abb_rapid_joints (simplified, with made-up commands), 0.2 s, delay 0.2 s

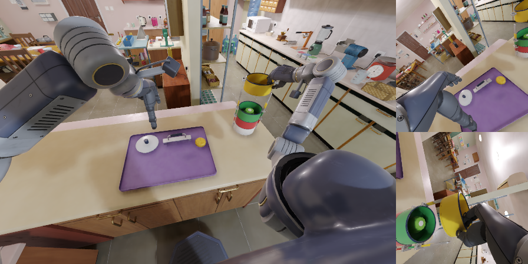R joints 60 62 0 70 46 -88 -74, 496 -642 355, 43 -40 -81, 88 39 27, 0, tips 15 38 123, 23 52 125, 5 53 125, -10 42 56, -22 42 51. L joints 9 101 -62 93 67 -97 61, 466 -64 417, 3 -7 -100, -95 32 -5, 96, tips 15 12 123, 21 -106 124, 4 -106 125, -13 -107 122, -28 -104 102. Torso joints 816. Base. Camera 106 -39 681, 61 -30 -73, -44 -90 0
T_ROB_R: MoveAbsJ [60.4,62.4,0.5,70.4,45.9,-88.0,-73.7], v10, fine, tool0;
T_ROB_R: g_MoveTo 0.0;
T_ROB_R: Set_thumb [15.5,38.0,123.5];
T_ROB_R: Set_index [23.4,51.6,125.0];
T_ROB_R: Set_middle [5.0,53.2,125.0];
T_ROB_R: Set_ring [-9.9,42.4,56.1];
T_ROB_R: Set_little [-21.8,41.7,50.8];
T_ROB_L: MoveAbsJ [9.1,100.6,-62.1,92.9,66.6,-96.8,60.9], v10, fine, tool0;
T_ROB_L: g_MoveTo 96.0;
T_ROB_L: Set_thumb [15.0,12.0,123.1];
T_ROB_L: Set_index [21.1,-105.6,124.2];
T_ROB_L: Set_middle [4.0,-106.2,125.3];
T_ROB_L: Set_ring [-12.6,-106.9,121.5];
T_ROB_L: Set_little [-28.1,-104.4,102.2];
Set_torso [816.1];
Set_base [0.0,0.0,0.0];

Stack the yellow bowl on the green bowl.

T_ROB_R: MoveAbsJ [60.7,63.2,0.8,68.1,46.1,-86.8,-75.3], v50, fine, tool0;
T_ROB_R: Set_thumb [19.1,57.0,116.4];
T_ROB_R: Set_index [21.7,45.0,122.4];
T_ROB_R: Set_middle [5.0,42.1,119.0];
T_ROB_R: Set_ring [-10.2,41.8,56.3];
T_ROB_R: Set_little [-21.1,40.9,51.2];
Set_base [0.1,-0.1,0.0];
